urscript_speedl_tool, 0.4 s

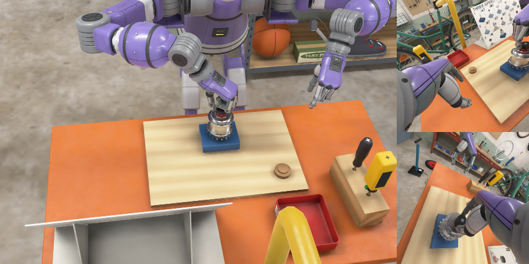R 89 969 944, -1 100 0, 97 1 -23, 13, tips 14 27 124, 16 66 125, 7 43 69, -10 41 61. L 346 961 991, -26 96 2, 8 0 100, 33, tips 15 -13 124, 15 -80 126, 6 -44 74, -10 -40 66. Camera 1119, 2 75 66, 100 -2 0

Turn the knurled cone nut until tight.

speedl(in_tool([-0.002, 0.001, 0.000, 0.00, -0.01, 1.86]), a=5) # right
rq_move(255) # right
set_thumb([0.002, 0.014, -0.005]) # right
set_index([0.003, -0.013, -0.005]) # right
set_middle([0.000, 0.000, -0.012]) # right
set_ring([-0.001, 0.003, -0.009]) # right
speedl(in_tool([0.000, 0.000, 0.000, 0.00, 0.00, 0.00]), a=5) # left
rq_move(167) # left
set_thumb([0.000, 0.000, 0.000]) # left
set_index([0.000, 0.000, 0.000]) # left
set_middle([0.000, 0.000, 0.000]) # left
set_ring([0.000, 0.000, 0.000]) # left
